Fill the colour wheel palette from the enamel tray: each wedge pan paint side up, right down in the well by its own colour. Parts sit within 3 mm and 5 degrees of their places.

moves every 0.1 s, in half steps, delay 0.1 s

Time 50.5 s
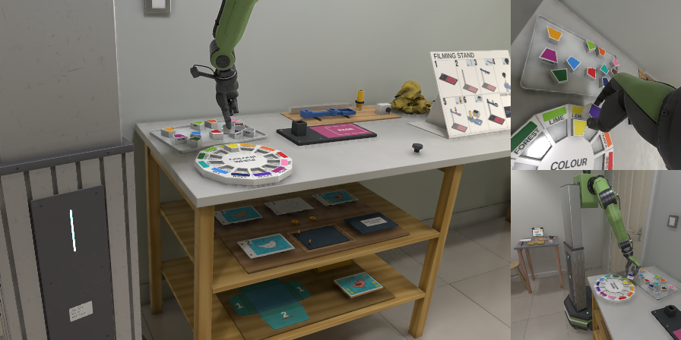C523 R491605578521595479503521598016t515525624i515567625m506545562r490543556e499488537

R527508461503538494500
R527508458503536494500
R527508455503536494500
R527506455504536493500
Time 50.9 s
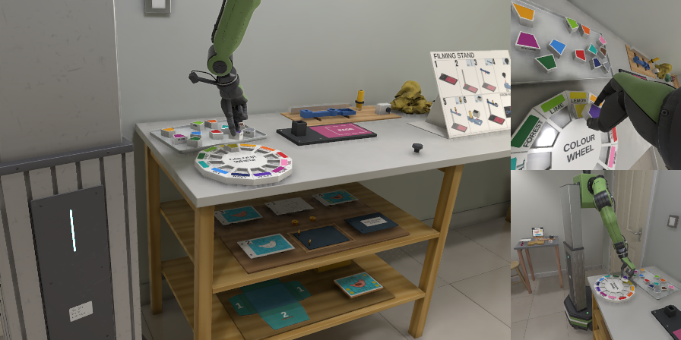C523 R497607569519595476529518594016t515525624i515567625m506545562r490543556e499490531

R525506454504538493500
R525504451504538493500
R525504451506536495500
R524504453506536495500
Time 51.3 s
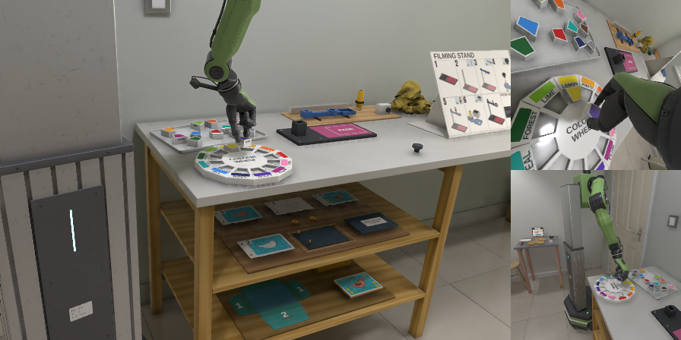C523 R502608560517595475552513585016t515525624i515567625m506545562r490543556e500492524

R524504450506536492500
R524504450506536492500
R524504447507536493500
R524504444509536495500
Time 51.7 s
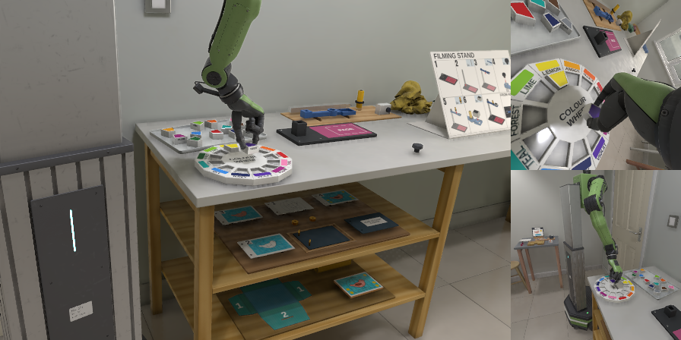C523 R507609550515596476573506568016t515525624i515567625m506545562r490543556e499494517

R523506440509536495500
R520504448506530495500
R515502458504524496500t500514497
R509502475503514497500
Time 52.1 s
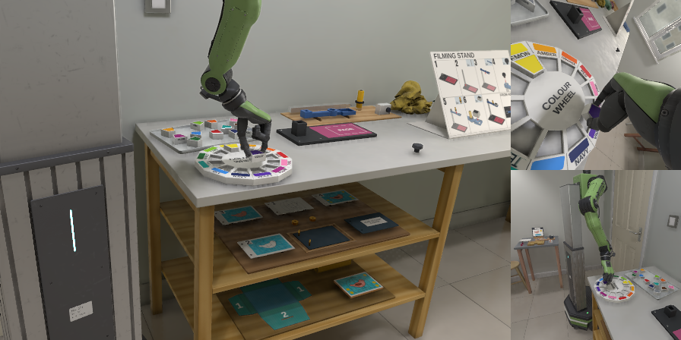C523 R511610539513597478586500551016t515525624i515567625m506545562r490543556e499496511

R506502486501508499500
hold
hold
hold
R499512499500502500500
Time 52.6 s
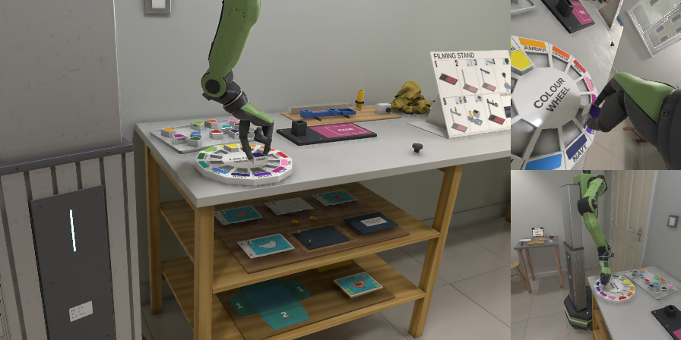C523 R512610538513597478588499547016t514524624i515567625m506545562r490543556e499496510

R500524500500504500500
R499528501
R499522501
R499518501499500501500
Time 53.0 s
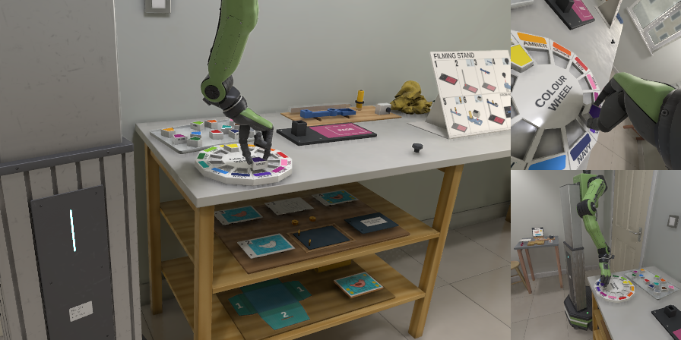C523 R512615537512597477589500546016t514524624i515567625m506545562r490543556e496502508

R500514500t501511498i502490498
R500510500t501504499i501497499
R500506503500500500500t501499500i500501500
Rt500498500i499502500
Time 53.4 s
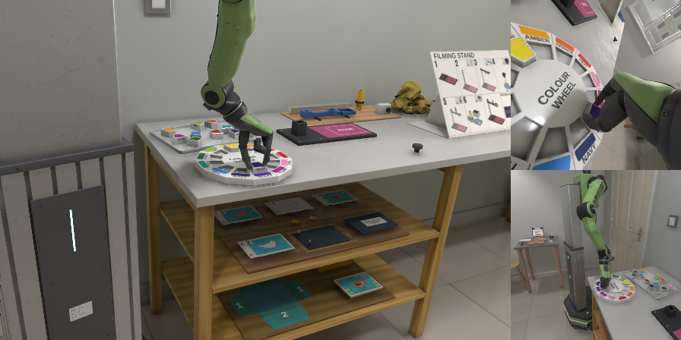C523 R512618538512597477589500546018t514524624i515569625m506545562r490543556e495504508

Rt500497500i500503500
Rt500496500i500504500
Rt500495500i500506500m500499505r500498504
Rt501496500m500499506r500499505
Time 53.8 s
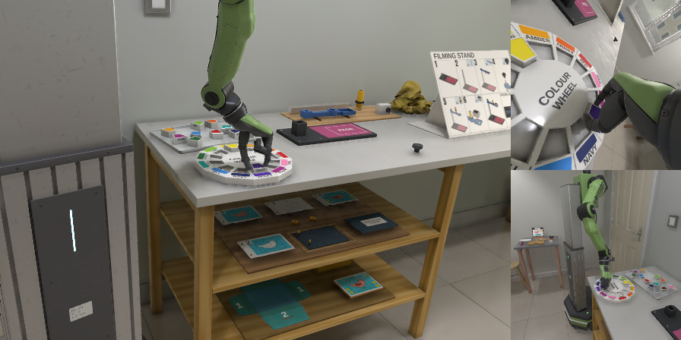C523 R512617538512597477589500546023t514520624i515572625m506545563r490543556e495504508

Ri500503500m500501507r500499505
R500498500m500500506r500499506
R500488500m500500505
R497478503501498499500m500499504r500499504
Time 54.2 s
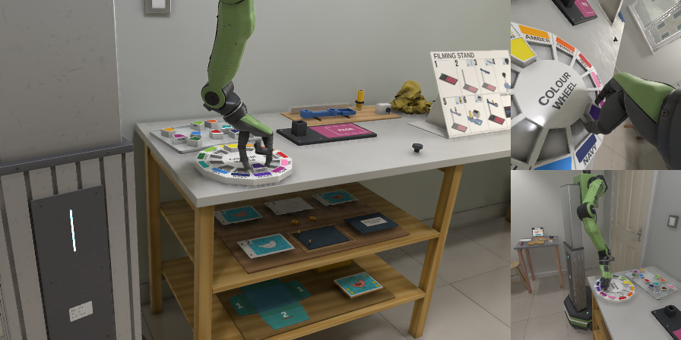C523 R512617538512597477589500546027t515517624i515576625m506544571r490541563e495503508

R490472512500490500500
R482470525497482503500
R471476539494474505500
R462484550493470507500
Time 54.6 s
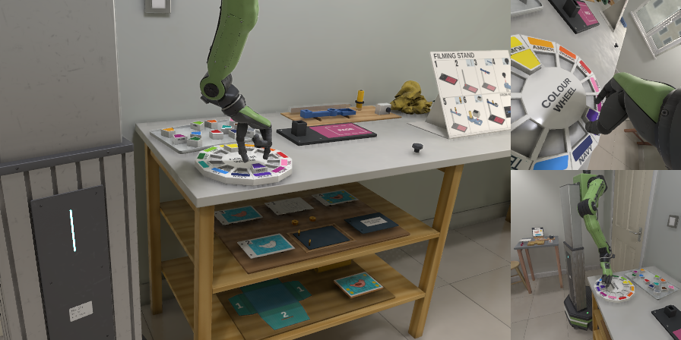C523 R510611541513597477585501553027t515517624i515576625m506544574r490540566e498497512

R457490554493466507500
R455494554493466507500
R455496554493464507500
R455496551494464508500
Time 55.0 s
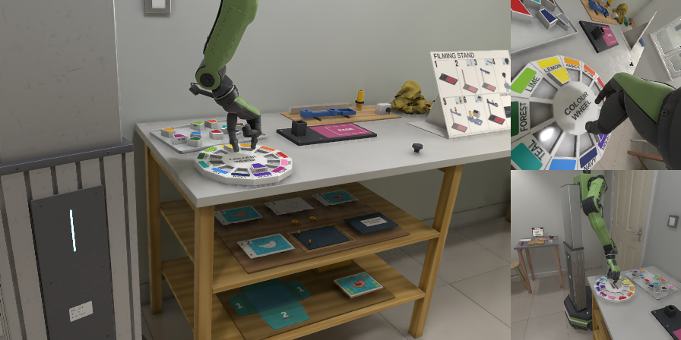C523 R501609552514596475569509572027t515517624i515576625m506544574r490540566e499496518

R455496551496466507500
R453496550496466507500
R453496547496464507500
R453494547498464507500
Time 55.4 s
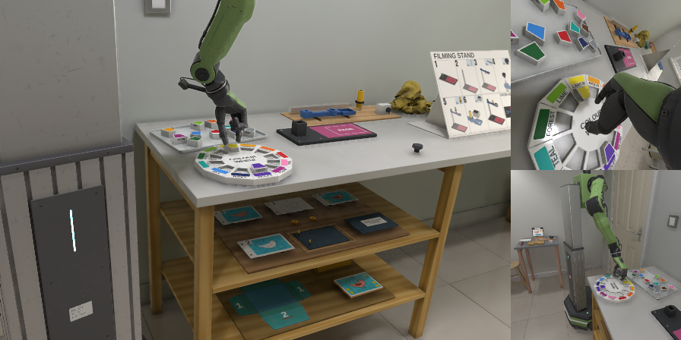C523 R491609563516596475547515587027t515517624i515576625m506544574r490540566e498496524

R453494544498464507500
R452494542500466506500
R452494542500464506500
R454492541500464506500
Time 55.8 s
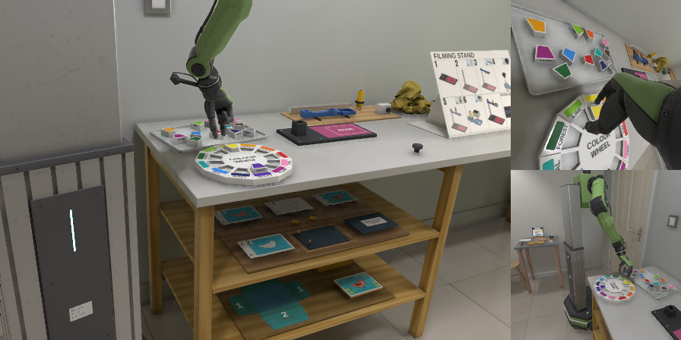C523 R481608572517596479522517596027t515517624i515576625m506544574r490540566e497496528

R454492538501464504500
R452492537503464506500
R454490535503464506500
R455490534504466504500
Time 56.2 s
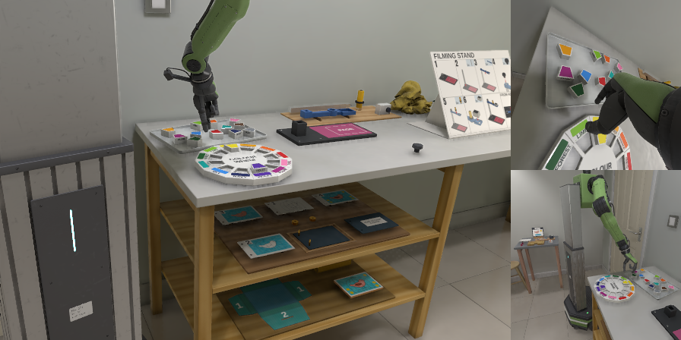C523 R471606580519597484495517598027t515517624i515576625m506544574r490540566e496497532

R454490533504466504500
R454488530505464506500
R454488530507464504500
R457488527507466504500
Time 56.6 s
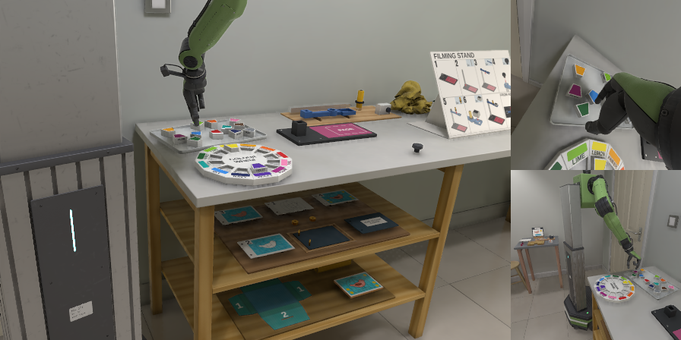C523 R461603587519598493469513594027t515517624i515576625m506544574r490540566e495497535

R457486524508466506500
R458486523510466505500
R466488519508472503500
R476490512506480503500
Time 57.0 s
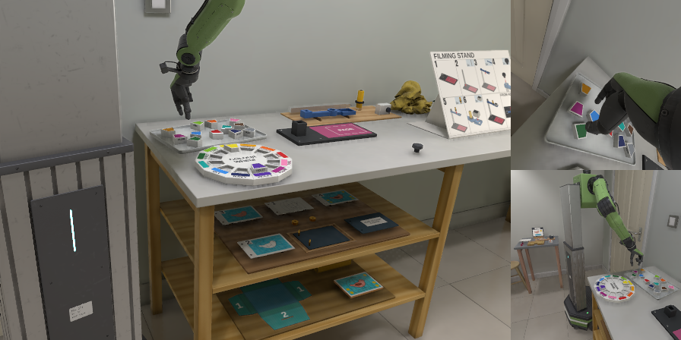C523 R452601593516599503446506584027t515517624i515576625m506544574r490540566e495497537

R486494508503488503500
R493498504
hold
R497500500500500500500
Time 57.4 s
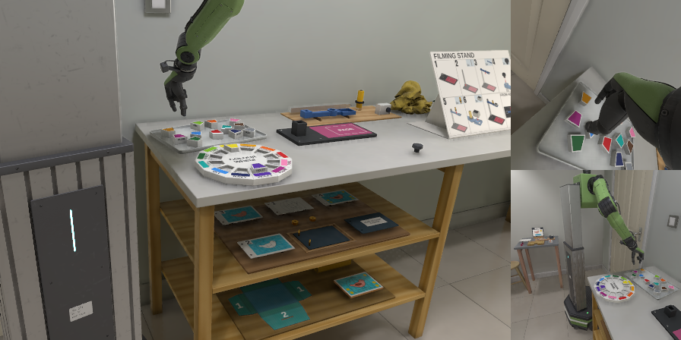C523 R450600594515599506440504580027t515517624i515576625m506544574r490540566e494497538

hold
R500500500
hold
R500510500e500510500
R500526500e500526500
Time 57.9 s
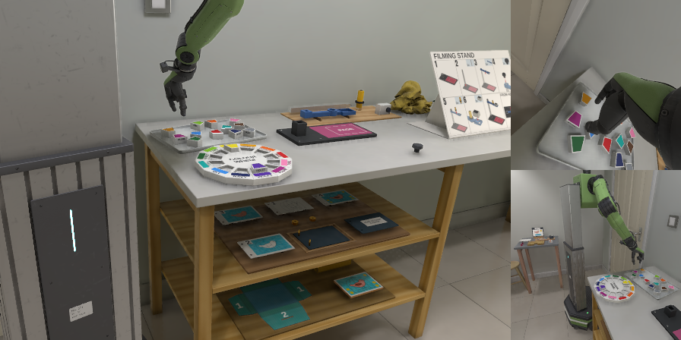C523 R450600595515599507440504580027t515517624i515576625m506544574r490540566e494498538

R500542500e500544497
R499550501e499552496
R499548501e499548499
R499536501e501534504
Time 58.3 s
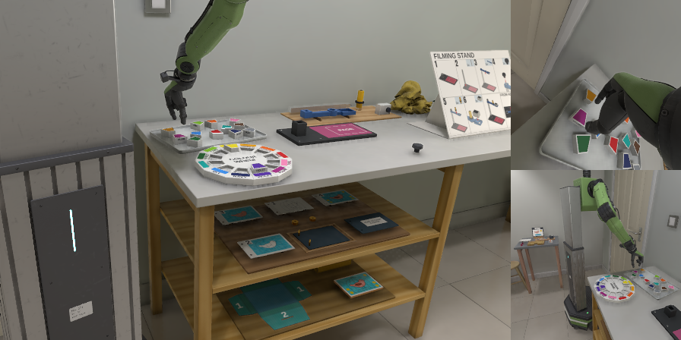C523 R450609594515599507440503580027t515517624i515576625m506544574r490540566e494508537

R500520500e501518504
hold
hold
hold
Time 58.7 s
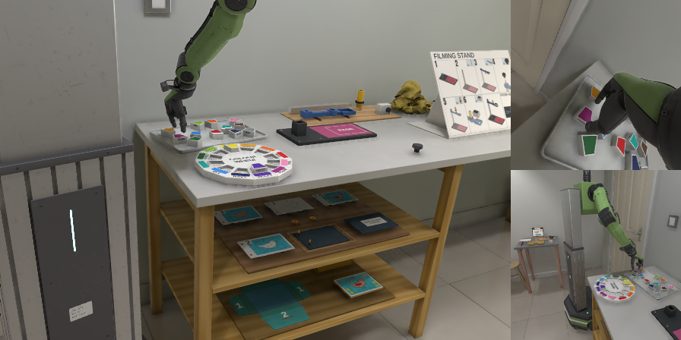C523 R450613595515599507440504580027t515517624i515576625m506544574r490540566e494510538

hold
R500512500503500500500
R500526500506500500500
R499530499506500500500
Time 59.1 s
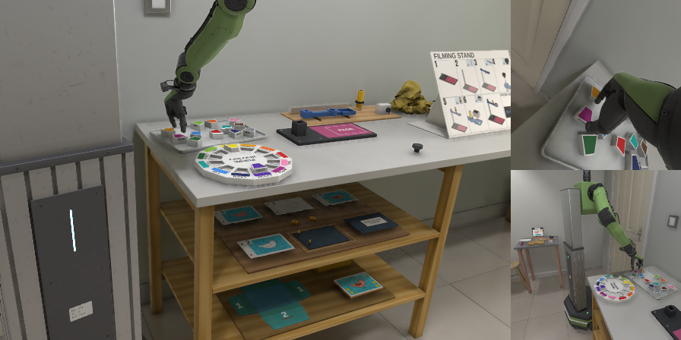C523 R450614595515599508440503580027t515517624i515576625m506544574r490540566e493514535

R499524499504502502500
R500518500
R500512500t500504500i500496500
R500506500t500508500i500492500
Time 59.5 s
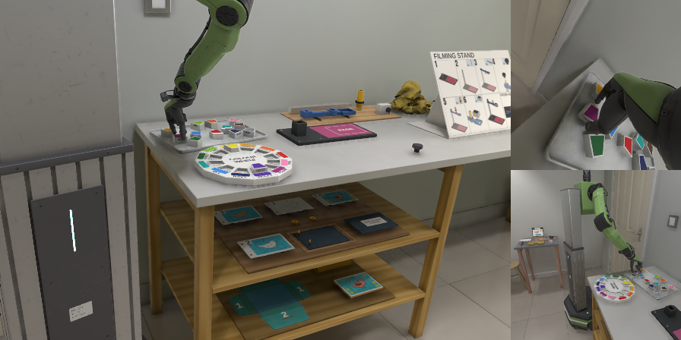C523 R450619594514598510441500581026t515518624i515575625m506544574r490540566e491519531

R500504500500500500500t501505500i501496500r500500499
Rt500502500i500498500r501500500
Ri500499500
Rt500506499i500493499m500500499r500500499
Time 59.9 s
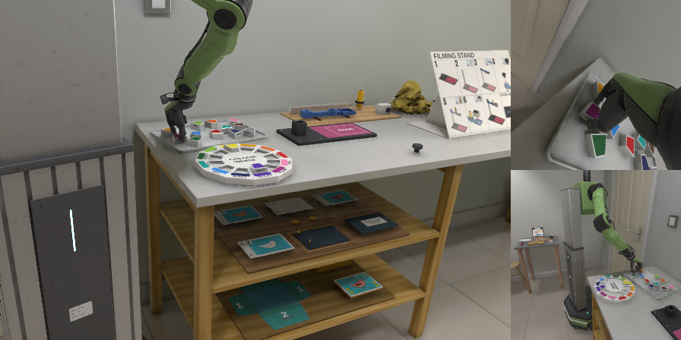C523 R450620594514598510441500581019t515523624i515571625m506544574r491540566e491520531

Rt501511498i502488498m500500497r499500497
Rt501514497i502486497
Rm500500497r500500497
R500498500t501514497i501486497m500500497r500500497
R499488501m500500497
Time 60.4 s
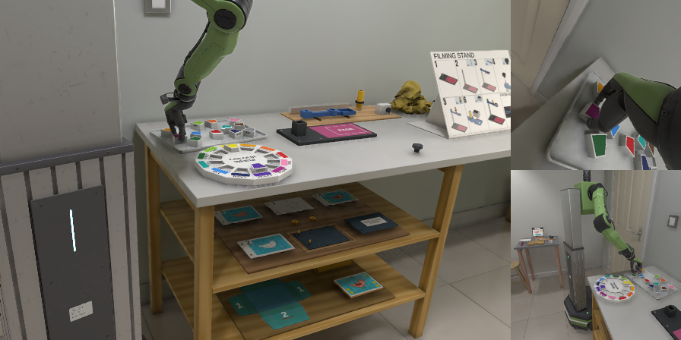C523 R450620594514598510441500581017t515524624i516569625m507544570r490540562e491520531

R501476501497498500500m500500497r500500497
R503464503494496500500
R510460505492494500500m500500497r500501497
R525462512489488503500
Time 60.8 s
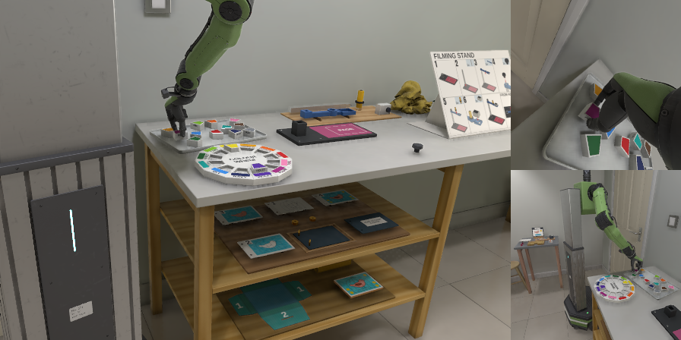C523 R450614595514599508439502579017t515524624i515568625m507544567r490540559e494510538

R542470518486480505500m500500497r500501498
R553482513487478507500
R561492503487480507500
R570498492488484508500m500501499r500501499
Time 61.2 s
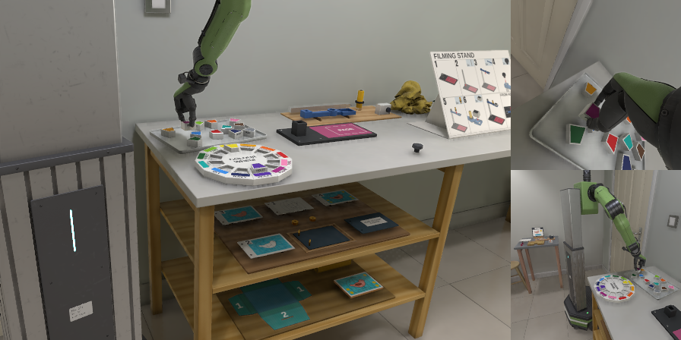C523 R461609597509600499428507569017t515524624i515568625m507544564r490542557e495497550

R573498484490484507500
R579498473493486507500
R583498463493486507500
R586500452496488507500
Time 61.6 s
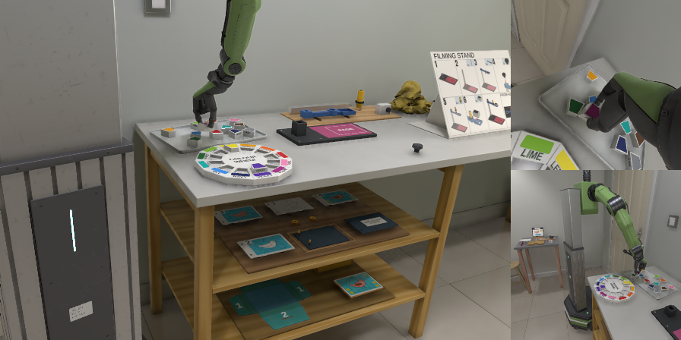C523 R475609593505600494421507561017t515524624i515568625m507545563r490542556e496496548

R587498443498488507500
R587498435500490506500
R581498429501492504500
R577498424504494504500
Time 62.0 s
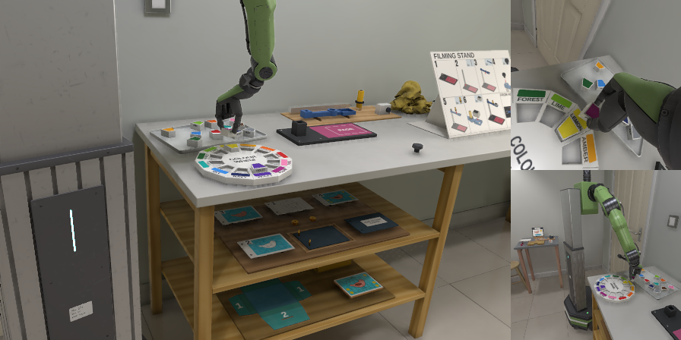C523 R494609581500600493416504554017t515524624i515568625m507545563r490543556e498499540

R573498423506494503500
R569498419507496502500
R565500414508496500500
R561502410510498499500
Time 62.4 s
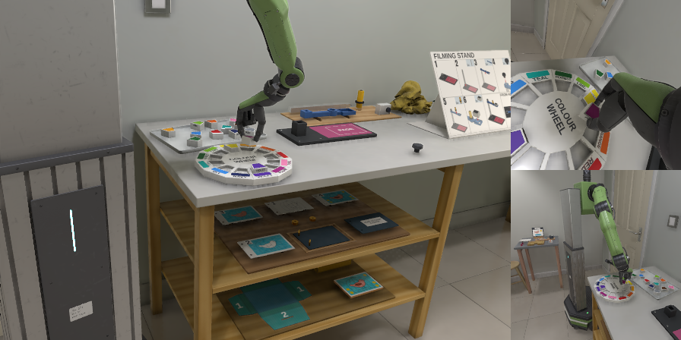C523 R509608564498600498414499551017t515524624i515568625m507545563r490543556e500504529

R553502411511498497500
R539504425509500497500
R524506444507500496500
R512506466
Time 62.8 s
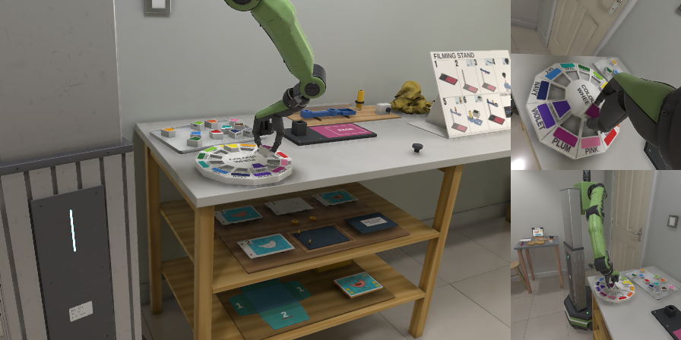C523 R519609547499600505414497550017t515524624i515568625m507545563r490543556e499509519

R506504483
hold
R501500499500500500500
hold
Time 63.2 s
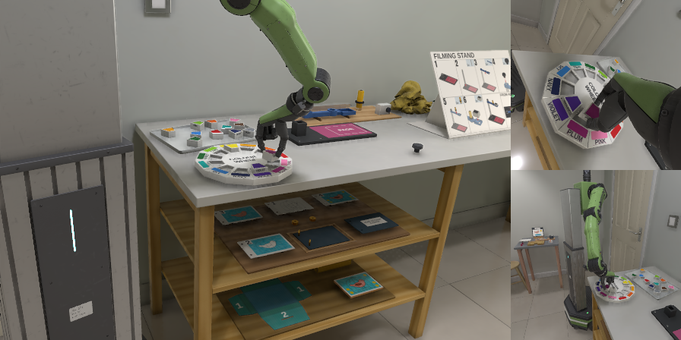C523 R521610544500600507414497550017t515524624i515568625m507545563r490543556e498510517

hold
R497512500503504497500
R497524500504506496500
R497528500506506495500
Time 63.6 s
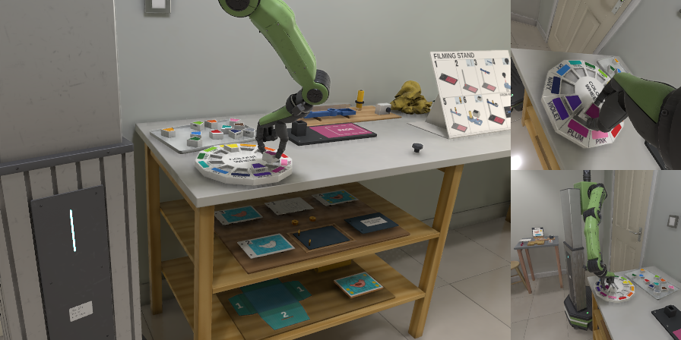C523 R520612544502600508415497552017t515524624i515568625m507545563r490543556e497512517

R499524499506502495500
R499518499506502495500
R499516499504500496500t501511498i502490498
R499510499t500504499i500497499
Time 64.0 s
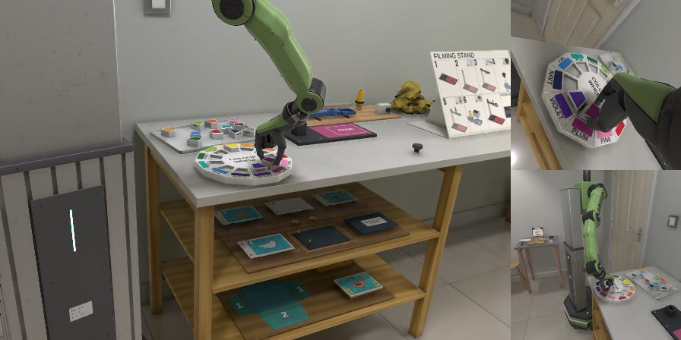C523 R520617544506599512415498553017t515524624i515568626m507545563r490543556e496515515

R499506501501500499500t500499500i500501500
Rt500498500i500502500
Rt500497500i500503500
Rt500496500i500504500
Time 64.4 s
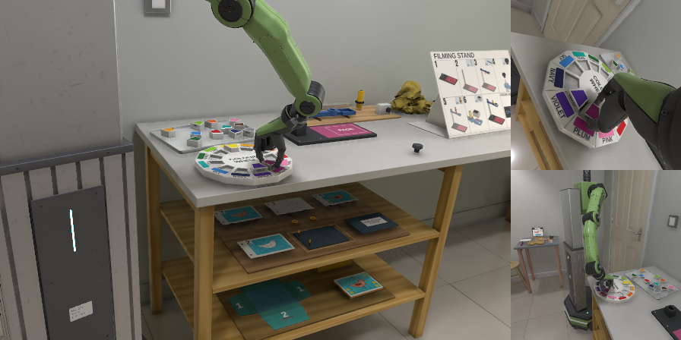C523 R520617544506599513415498553021t515522624i515571626m507545563r490543556e495516515

Rt500494500i500506500m500499505r500499504
Rt500497500m500498507r500499505
Rm500498507r500500506
R500498500m500500506r500499506
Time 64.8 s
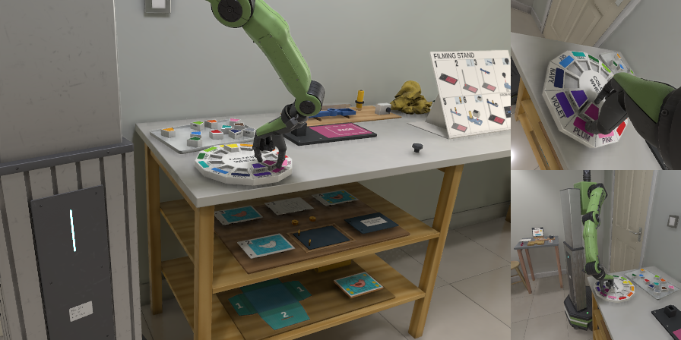C523 R520617544506599513415498553027t515517624i515577626m507543570r490542561e495516515

R500486500497498503500r500499505
R501474504494496505500m500501503
R502470526494496505500
R500474550494498503500
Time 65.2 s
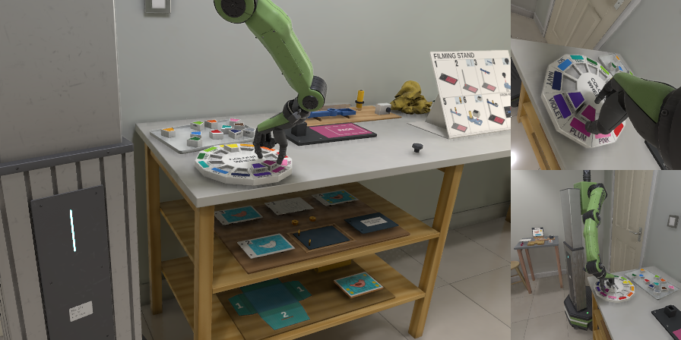C523 R521613546503599510414498552027t515517624i515577626m507543574r490541565e497512517

R494480578494500500500
R486484596494502497500
R479492605496504493500
R473496605499506490500
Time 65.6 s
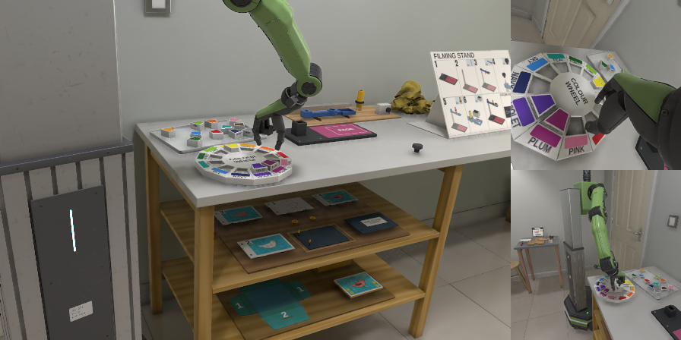C523 R517610568507600506415503553028t515517624i515577626m507544574r490541565e498507528

R469498604502508490500
R465498602502508490500
R457498601503510489500
R453498599505510487500
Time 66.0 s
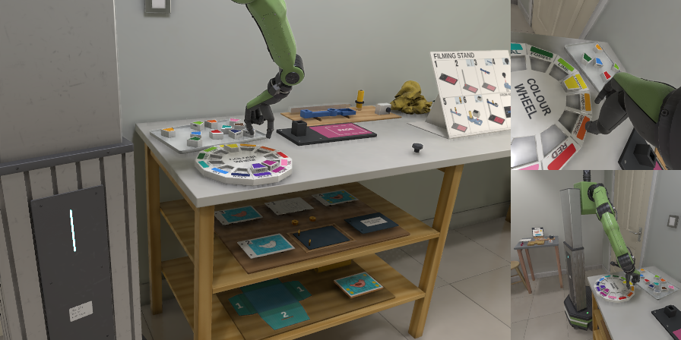C523 R511609586513599506419508558028t515517624i515577626m507544574r490541565e497503539

R451498596508512485500
R448496590510512485500
R445492588510514485500
R444486583512514486500
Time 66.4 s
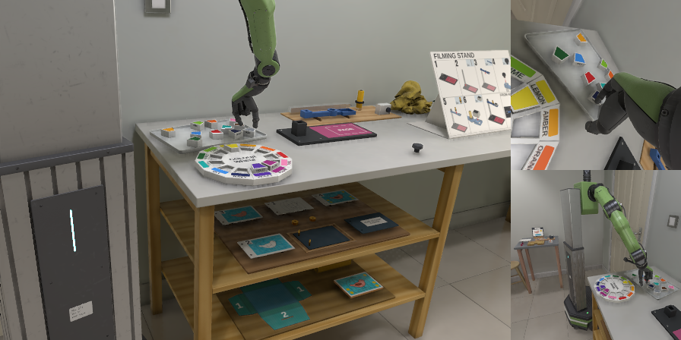C523 R500608606525596510425512566028t515517624i515577626m507544574r490541565e495500547

R444480578512514486500
R444474572513514485500
R444470566516514485500
R444464561516514485500
